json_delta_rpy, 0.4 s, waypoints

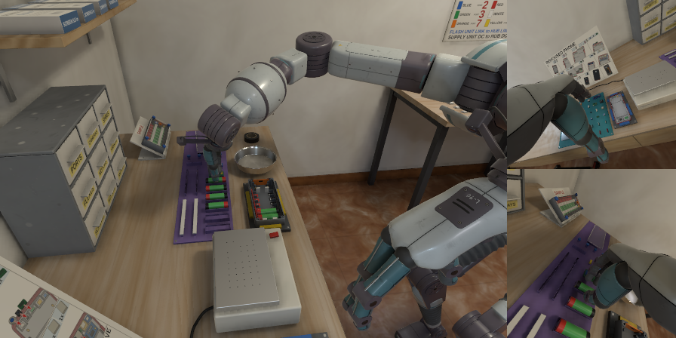R 784 -457 52, 0 0 -100, -19 -98 0, 22, tips 21 37 154, 34 79 155, 9 79 155. L 665 189 271, 0 0 -100, -100 0 0, 119, tips 22 14 152, 30 -130 154, 6 -130 154. Base. Camera 925 360 621, -26 -79 -56, -95 31 0

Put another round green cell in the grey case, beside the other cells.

{"right": {"position": {"x": 0.0, "y": 0.0, "z": -20.0}, "rotation": {"roll": 0.2, "pitch": 0.0, "yaw": 0.1}, "grip": 0.19, "thumb": {"thumb_x": 0.2, "thumb_y": 0.1, "thumb_z": 0.0}}, "left": {"position": {"x": 0.2, "y": -0.2, "z": -0.1}}, "base": {"forward": 0.0, "left": 0.1, "turn_left": 0.0}}
